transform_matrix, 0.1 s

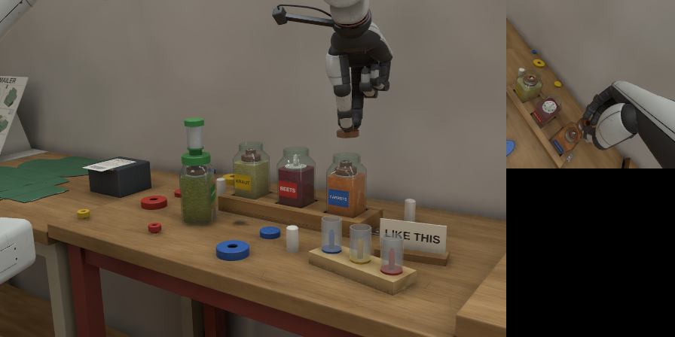R 532 -564 213, 5 -2 -100, 100 -2 5, 12, tips 22 51 175, 34 86 178, 8 83 177, -15 61 79, -31 60 72. Base. Camera -568 -695 393, 93 27 -24, 27 -96 -3
matrix: 0.021 0.998 0.054 0.532 1.000 -0.020 -0.024 -0.564 -0.023 0.054 -0.998 0.213; gripper: 0.012; thumb: 0.022 0.051 0.175; index: 0.034 0.086 0.178; middle: 0.008 0.083 0.177; ring: -0.015 0.061 0.079; little: -0.031 0.060 0.072
base: 0.000 0.000 0.000

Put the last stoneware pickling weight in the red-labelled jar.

matrix: -0.075 0.996 0.056 0.549 0.997 0.075 -0.001 -0.513 -0.005 0.056 -0.998 0.214; gripper: 0.000; thumb: 0.023 0.062 0.172; index: 0.033 0.080 0.176; middle: 0.008 0.078 0.175
